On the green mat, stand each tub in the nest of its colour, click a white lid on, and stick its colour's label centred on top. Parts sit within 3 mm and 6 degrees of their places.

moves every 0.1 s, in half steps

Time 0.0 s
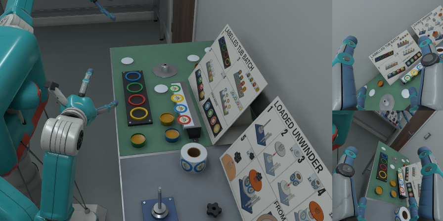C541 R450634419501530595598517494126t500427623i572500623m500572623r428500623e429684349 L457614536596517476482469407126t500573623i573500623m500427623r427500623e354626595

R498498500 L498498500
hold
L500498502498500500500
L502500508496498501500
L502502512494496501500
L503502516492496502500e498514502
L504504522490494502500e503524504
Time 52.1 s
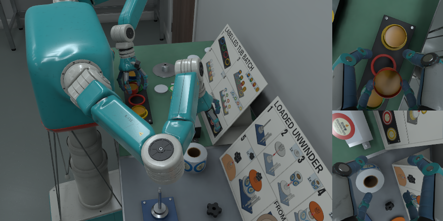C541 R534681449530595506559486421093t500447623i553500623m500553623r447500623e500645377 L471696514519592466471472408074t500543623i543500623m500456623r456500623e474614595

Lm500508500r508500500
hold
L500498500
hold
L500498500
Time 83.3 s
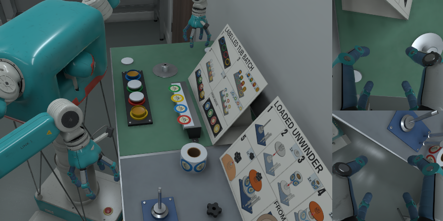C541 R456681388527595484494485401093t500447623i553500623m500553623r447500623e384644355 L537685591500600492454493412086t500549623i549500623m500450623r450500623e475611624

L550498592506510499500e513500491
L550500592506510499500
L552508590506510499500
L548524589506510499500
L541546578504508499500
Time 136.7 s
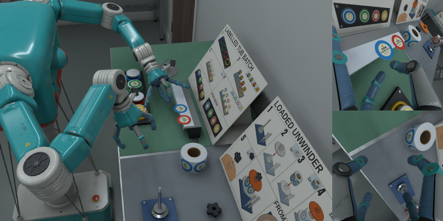C541 R481680430531595500546485412093t500447623i553500623m500553623r447500623e436644365 L506699501550550429520414453016t500515623i597500608m500485623r404500609e439661598

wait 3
L498496498
L497496496
hold
hold
L498498500
hold
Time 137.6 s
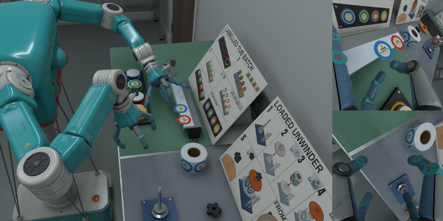C541 R481681430531595500546485412093t500447623i553500623m500553623r447500623e436644365 L505698501550550429520414453016t500515623i597500608m500485623r404500609e439661597

L503502495
L512508489
L517512484e512494475
L519514484
L517512484
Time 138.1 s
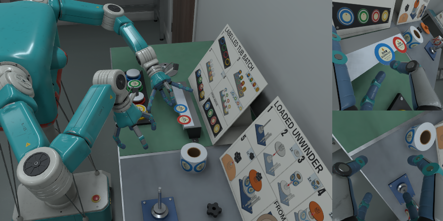C541 R481681430531595500546485412093t500447623i553500623m500553623r447500623e436644365 L509701498550550429520414453016t500515623i597500608m500485623r404500609e441660593

L514506489
L509500492
L504498497
hold
hold
Lt500495500m500504500
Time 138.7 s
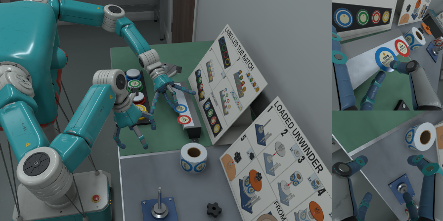C541 R481681430531595500546485412093t500447623i553500623m500553623r447500623e436644365 L512703496550550429520414453016t500515623i597500608m500485623r404500609e442660590

hold
Lt500495500m500505500
Lt500495500m500505500
Lt500495500m500505500
Lt500495500m500505500
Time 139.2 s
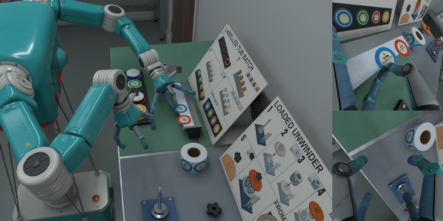C541 R481681430531595500546485412093t500447623i553500623m500553623r447500623e436644365 L512703496550550429520414453003t500507623i597500608m500491623r404500609e442660590

Lt500495500m500505500
Lt500493496m500510495
Lt500480485i497500502m500529477r504500503
Lt500470471i495500504m500540455r505500504
Lt500468467i493500506m500540449r505500504
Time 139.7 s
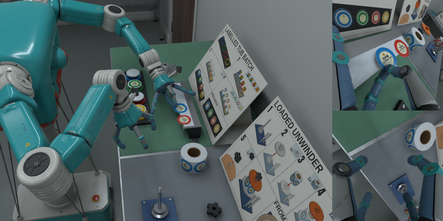C541 R481681430531595500546485412093t500447623i553500623m500553623r447500623e436644365 L512702496550550429520414453000t500503622i593500612m500495622r407500611e442660590

L498496500i494500504m500540450r505500504
L496492503t500470470i496500503m500540451r505500504
L496490503i497500502r506500504
Lt500471471i495500503r506500504
L498498500i497500502r506500504
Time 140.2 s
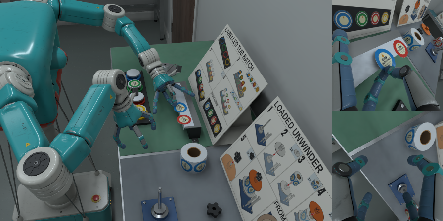C541 R481680430531595500546485412093t500447623i553500623m500553623r447500623e436644365 L511701496550550429520414453000t500502621i585500617m500495622r414500616e442659590

Li497500502r506500503
L498494500i497500502r506500503
L500488500i498500501r506500503
L498482500i499500500r505500503
L498484500
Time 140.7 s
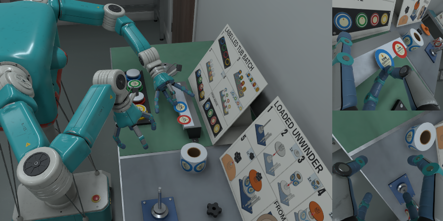C541 R481680430531595500546485412093t500447623i553500623m500553623r447500623e436644365 L512700496550550429520414453000t500502621i581500620m500495622r422500621e442659590

Li498500501
Li496500502
L498498500
hold
hold
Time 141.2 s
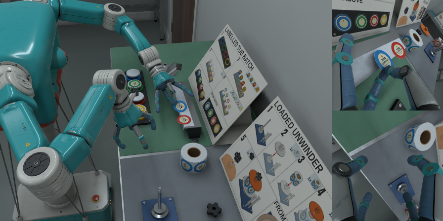C541 R481681430531595500546485412093t500447623i553500623m500553623r447500623e436644365 L511699496550550429520414453000t500502621i578500621m500495622r424500622e442658590

Li498500501
hold
hold
L489492514500500502500
L476488533
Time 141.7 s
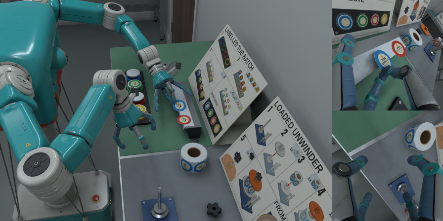C541 R481681430531595500546485412093t500447623i553500623m500553623r447500623e436644365 L510699498549550429521414453000t500502621i576500622m500495622r425500622e442658592

L458488555503500504500
L443492572505502507500e468480579
L434494582506502511500e463470584
L431494585506502511500e457468584
L431498587507504513500
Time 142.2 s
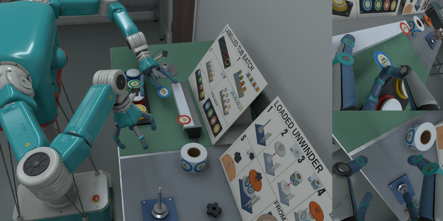C541 R481681430531595500546485413093t500447623i553500623m500553623r447500623e436644365 L494698519545557431527418449000t500502621i576500622m500495622r425500622e433653613

L431496587507504513500
L431496585507502513500
L431498585509502513500t500471472m500540450
L433496586507504513500e434454560
L433496586507504513500
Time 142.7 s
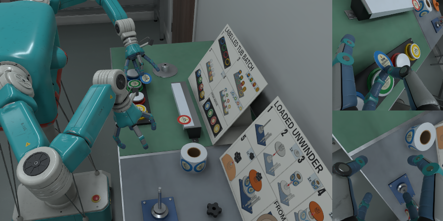C541 R481680430531595500546485412093t500447623i553500623m500553623r447500623e436644365 L475697543536566434535425444000t500502621i576500622m500495622r425500622e416643631

L434496582506502511500
L437500577506502509500
L451500562503502507500
L466502543
L481502520
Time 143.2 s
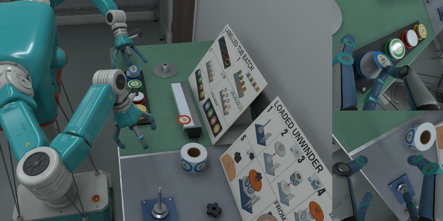C541 R481681430531595500546485412093t500447623i553500623m500553623r447500623e436644365 L462698560531571436539430441000t500502621i576500622m500495622r425500622e398636642

L495498505
hold
hold
L499508504497502493500
L500516508491504483500
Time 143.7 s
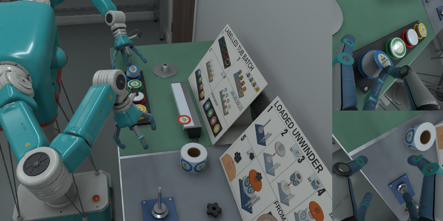C541 R481681430531595500546485412093t500447623i553500623m500553623r447500623e436644365 L462700560533568435536427442000t500502621i576500622m500495622r425500622e397637642

L500516508491502487500
L498514502
L496514501
L495514505502498500500
L495512507506496499500
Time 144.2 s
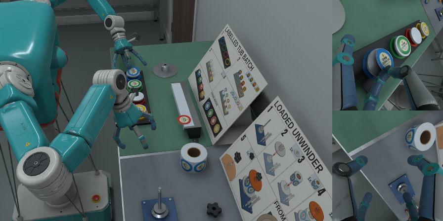C541 R481680430531595500546485412093t500447623i553500623m500553623r447500623e436644365 L461704562536566434533425443000t500502621i576500622m500495622r425500622e394641643

L496510503509494502500
L498506498518492507500e523480492
L497504496525492512500t500477481m500535464
L501498496531492512500t500491495m500515491
L501496496532496516500t500501500m500499500
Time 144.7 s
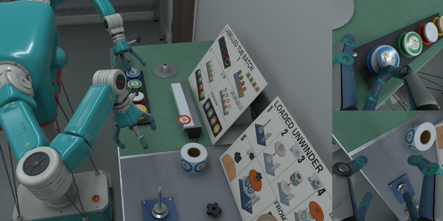C541 R481681430531595500546485412093t500447623i553500623m500553623r447500623e436644365 L461706562533581451543441431000t500503622i576500622m500495622r425500622e400637641

L503496493532498518500t500502500m500498500e556480473
L502496491532500520500t500502499m500498500
L502494491533502522500m500498500
L501496494533502522500t500500499
L501498494532502520500m500499500
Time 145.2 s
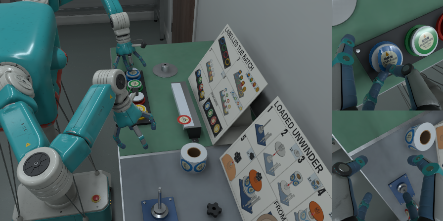C541 R481680430531595500546485412093t500447623i553500623m500553623r447500623e436644365 L462706560515596478551474418000t500505621i576500622m500493622r425500622e416632631

L501498494532502520500
L501498494530502521500
L501498494530500519500
L499498494528500517500
L499498496523502514500t500504501i503500499m500497500r497500499
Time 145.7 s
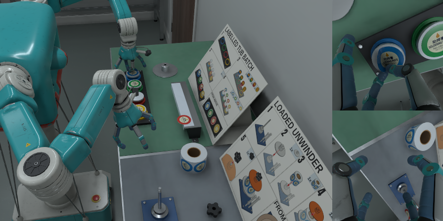C541 R481681430531595500546485412093t500447623i553500623m500553623r447500623e436644365 L462706560497600505552506415000t500505621i576500622m500492622r424500622e430630618

L498500500514502508500t500506501i511500494m500495500r489500494
L497502505t500509502i514500492m500493501r489500493
L495502505t500511503i512500492m500491501r490500494
L493500505t500514504i509500493m500490501r490500493
L493500507t500517504i506500495m500488501r490500493
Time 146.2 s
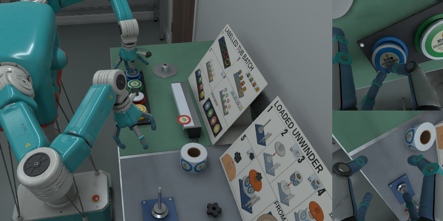C541 R481681430531595500546485412093t500447623i553500623m500553623r447500623e436644365 L461706561495599509552511415012t500511620i590500614m500485622r409500613e432629616

L493498507t500519505i506500495m500486501r495500495
L495500505t500518504i506500495m500495501r497500497
L497500505t500516503i503500497m500501500r497500497
L496496509t500514503i502500498
L494490513t500511503
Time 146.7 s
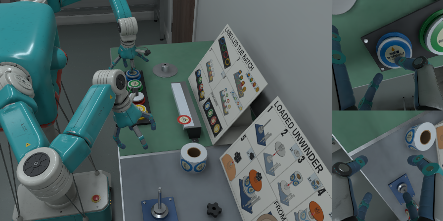C541 R481681430531595500546485412093t500447623i553500623m500553623r447500623e436644365 L460705563495599509552510415035t500528623i595500609m500479623r404500609e430629617

L494492520t500507503
L492498524t500499501
L493504516t500491499
L497510505t500488498
Lt500488498
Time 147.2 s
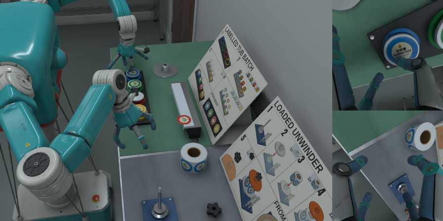C541 R481680430531595500546485412093t500447623i553500623m500553623r447500623e436644365 L459705566496600509552510415031t500524624i596500609m500480623r404500609e428628620

Lt500491498
Lt500494499
L496504503
L498500500t500497501m500504500
L500484498498500500500
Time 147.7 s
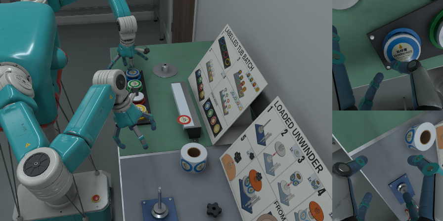C541 R481681430531595500546485412093t500447623i553500623m500553623r447500623e436644365 L459706566495599509552510415020t500515622i596500609m500481623r404500609e428629620

L504466489495500497500t500499501m500504500
L521460463488500492500t500498499m500504498e506478489
L537464436481500487500t500491495i497500503m500514493r503500502e518486476
L546474420477502484500t500498499i501500500m500504499r500500501e525504471
L549486415474502481500t500494497i497500503m500510496r502500502
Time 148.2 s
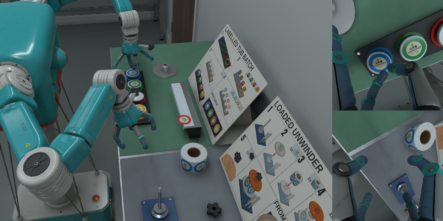C541 R481680430531595500546485412093t500447623i553500623m500553623r447500623e436644365 L468697551505600494551492414005t500509620i595500609m500491620r405500609e431626617

L551492415469500477500t500491495i496500503m500513492r503500503
L550496413467500478500t500505503i501500498m500494503r499500499
L550496413467500476500i503500497
L548496413464502474500
L549496415464502474500
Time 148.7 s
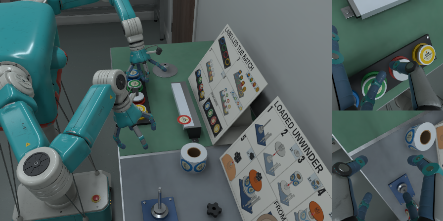C541 R481681430531595500546485412093t500447623i553500623m500553623r447500623e436644365 L483697527526589464544455422014t500514623i596500609m500486622r404500609e436634610

L551498415464500474500m500498501
L550498413465500476500e516546468
L550498413467502476500e518548458
L550498413469502475500e517554452
L550498413469500477500
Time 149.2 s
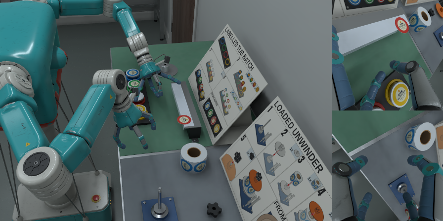C541 R481681430531595500546485412093t500447623i553500623m500553623r447500623e436644365 L498696503543567439530426440016t500514623i596500608m500485623r404500608e441647600

L551502415472500481500
L546504422477500484500
L535508440483500487500
L523514461490500492500
L511508482495500495500
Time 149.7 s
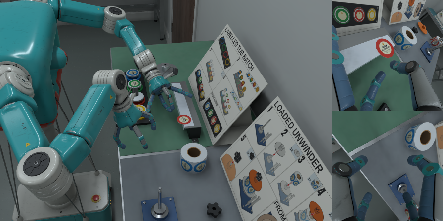C541 R481681430531595500546485412093t500447623i553500623m500553623r447500623e436644365 L508699486549551429520414453016t500514623i596500608m500485623r404500608e444659585

hold
hold
L508504490
L519512482
L520512478
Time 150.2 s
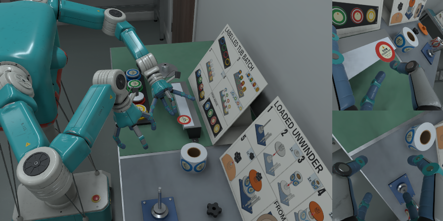C541 R481681430531595500546485412093t500447623i553500623m500553623r447500623e436644365 L511701483550550429520414453016t500514623i596500608m500485623r404500608e444660581

L519512480e508490466
L517508484e506486470
L514504489
hold
hold
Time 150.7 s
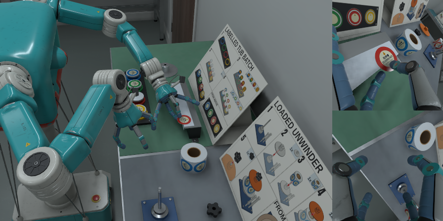C541 R481681430531595500546485412093t500447623i553500623m500553623r447500623e436644365 L514703480550550429520414453016t500514623i596500608m500485623r404500608e446658574

hold
Lt500494500m500505500
hold
Lt500494500m500505500
Lt500494500m500505500
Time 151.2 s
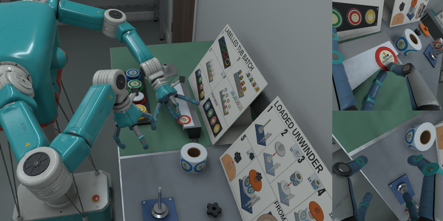C541 R481681430531595500546485412093t500447623i553500623m500553623r447500623e436644365 L514703480550550429520414453006t500508624i596500608m500489623r404500608e446658574

Lt500494500m500505500
Lm500505500
L500494498t500499499m500506499
L500492498t500486490i498500502m500521486r502500502
L500490498t500474477i496500504m500536465r504500503
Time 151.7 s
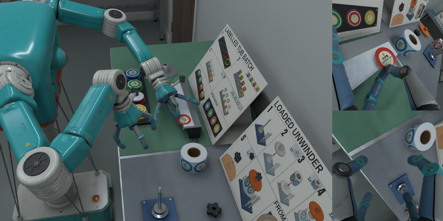C541 R481681430531595500546485412093t500447623i553500623m500553623r447500623e436644365 L514702480550550429520414453000t500503623i596500609m500495623r405500609e446657574

L498490500t500467466i495500504m500540447r505500504
Lt500468468i495500504m500539450r505500504
L496496503t500469469i495500504r505500504
Li495500504r505500504
L496494503t500470470i494500504r506500504
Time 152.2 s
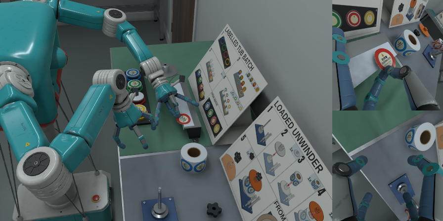C541 R481680430531595500546485412093t500447623i553500623m500553623r447500623e436644365 L514701480550550429520414453000t500502621i589500615m500495622r412500615e446657574

L500488500i494500504r506500504
L500486500i495500503r506500504
L498488500i494500503r506500503
L498492500i495500503m500539450r506500503
hold
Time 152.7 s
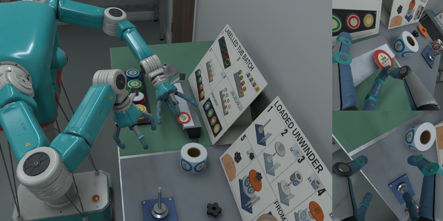C541 R481681430531595500546485412093t500447623i553500623m500553623r447500623e436644365 L514699480550550429520414453000t500502621i580500620m500495622r421500620e446656575

Li496500502r505500502
hold
L493494505
L484488513500500502500
L466486527503500506500i498500501m500539449
L447490543505500507500
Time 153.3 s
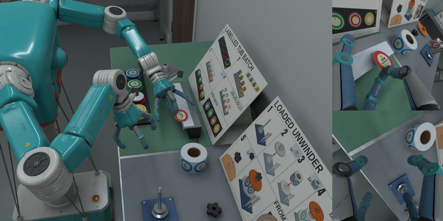C541 R481681430531595500546485412093t500447623i553500623m500553623r447500623e436644365 L511698483549552430521415452000t500502621i577500621m500495622r425500621e445656580

L433494556508502511500
L428494561509502513500
L426494561511502514500e481478571
L426494559511502514500e480470567
L426496559511502516500
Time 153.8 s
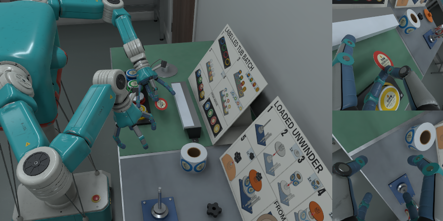C541 R481680430531595500546485412093t500447623i553500623m500553623r447500623e436644365 L492697499542562434530422445000t500502621i575500622m500495622r425500621e440653600

L424496561511502516500
L426496561509504515500
L429498556509504513500
L442500548508502511500
L456502535e478488533
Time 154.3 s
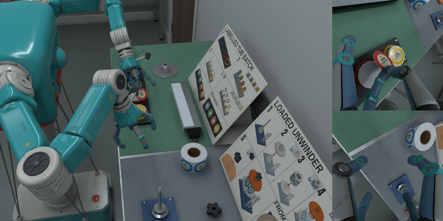C541 R481681430531595500546485412093t500447623i553500623m500553623r447500623e436644365 L473698515532573439539431438000t500502621i575500622m500495622r425500621e432647615

L474502521503500504500t500470471m500540448e486492521
L487500509e495496507
hold
hold
hold
